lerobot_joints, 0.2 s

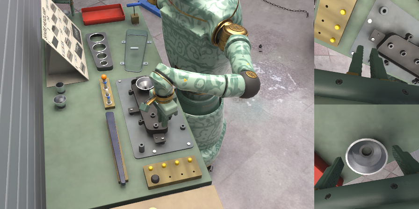R joints 115 81 -114 47 -111 100 -113, 390 -735 42, 1 0 -100, 73 -68 0, 94. L joints 111 55 -84 89 143 -130 -105, 541 339 172, 0 0 -100, -14 -99 0, 15. Torso joints 238. Base. Camera 1057 946 1083, -44 -54 -72, -78 62 0
{"right_j1.pos": 114.8, "right_j2.pos": 81.1, "right_j3.pos": -113.6, "right_j4.pos": 46.7, "right_j5.pos": -111.2, "right_j6.pos": 99.7, "right_j7.pos": -113.1, "right_grip.pos": 86, "left_j1.pos": 111.3, "left_j2.pos": 54.6, "left_j3.pos": -83.7, "left_j4.pos": 89.5, "left_j5.pos": 142.7, "left_j6.pos": -130.4, "left_j7.pos": -105.0, "left_grip.pos": 13, "t1.pos": 238.2, "forward.pos": 0.0, "left.pos": 0.0, "turn_left.pos": 0.0}

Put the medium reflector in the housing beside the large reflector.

{"right_j1.pos": 114.9, "right_j2.pos": 81.0, "right_j3.pos": -113.7, "right_j4.pos": 46.9, "right_j5.pos": -111.8, "right_j6.pos": 99.8, "right_j7.pos": -112.8, "right_grip.pos": 64, "left_j1.pos": 111.3, "left_j2.pos": 54.6, "left_j3.pos": -83.7, "left_j4.pos": 89.4, "left_j5.pos": 142.7, "left_j6.pos": -130.4, "left_j7.pos": -105.0, "left_grip.pos": 13, "t1.pos": 238.2, "forward.pos": 0.1, "left.pos": 0.0, "turn_left.pos": 0.0}
